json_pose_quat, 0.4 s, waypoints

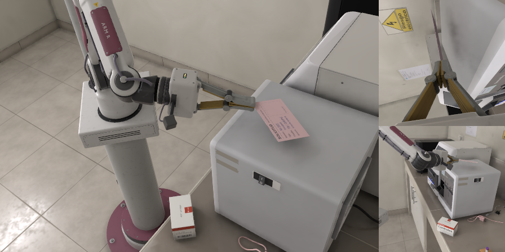R 378 -457 1211, 95 -26 -19, -20 0 -98, 0. Camera 203 -1074 1777, 4 71 -70, 98 -15 -9
{"arm": {"position": [0.378, -0.457, 1.211], "rotation": [0.374, -0.483, 0.602, -0.515], "gripper": 0.000}}

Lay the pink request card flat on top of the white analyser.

{"arm": {"position": [0.429, -0.457, 1.193], "rotation": [0.376, -0.482, 0.621, -0.490]}}
